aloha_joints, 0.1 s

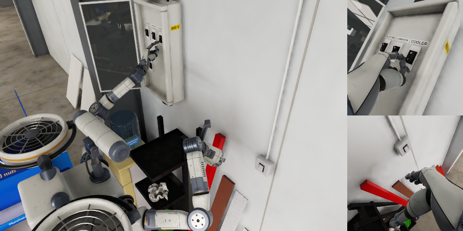R joints 100 48 -56 103 -103 99 -54, 498 -144 1584, 39 67 -63, 56 -71 -42, 96, tips 15 -12 123, 21 106 124, 4 106 125, -13 107 122, -28 104 102. L joints 129 51 -98 64 25 -41 119, 626 409 1840, 99 -7 -8, -10 -82 -57, 0, tips 33 -78 94, 29 -110 121, 6 -40 64, -10 -38 59, -22 -37 55. Torso joints 930. Camera -107 -783 2412, 45 68 -58, 81 -58 -5
[2.257, 0.896, -1.707, 1.121, 0.428, -0.709, 2.078, 0.00, 0.033, -0.078, 0.094, 0.029, -0.110, 0.121, 0.006, -0.040, 0.064, -0.010, -0.038, 0.059, -0.022, -0.037, 0.055, 1.750, 0.839, -0.978, 1.793, -1.798, 1.737, -0.937, 1.00, 0.015, -0.012, 0.123, 0.021, 0.106, 0.124, 0.004, 0.106, 0.125, -0.013, 0.107, 0.122, -0.028, 0.104, 0.102, 0.930]

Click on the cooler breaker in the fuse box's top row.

[2.230, 0.854, -1.700, 1.046, 0.421, -0.676, 2.083, 0.00, 0.033, -0.078, 0.095, 0.029, -0.110, 0.121, 0.006, -0.040, 0.064, -0.010, -0.038, 0.059, -0.022, -0.037, 0.055, 1.749, 0.834, -0.981, 1.784, -1.802, 1.733, -0.942, 1.00, 0.015, -0.012, 0.123, 0.021, 0.106, 0.124, 0.004, 0.106, 0.125, -0.013, 0.107, 0.122, -0.028, 0.104, 0.102, 0.930]
